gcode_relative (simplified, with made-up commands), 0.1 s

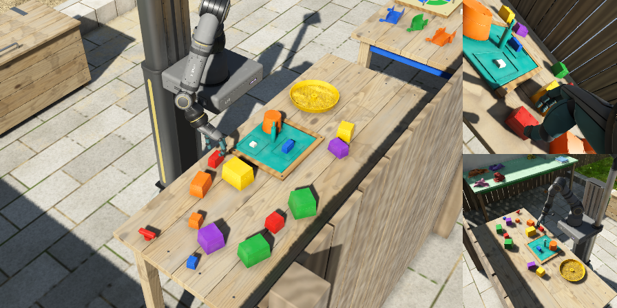R 271 -228 64, 0 0 -100, 100 9 0, 38, tips 13 14 104, 18 64 106, 3 65 105. Base. Camera 1179 -1238 1335, -46 56 -69, 78 63 -2

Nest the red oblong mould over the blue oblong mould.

G91 G1 X0.1 Y0.8 Z-3.2 A0.0 B0.0 C0.0 S38.4
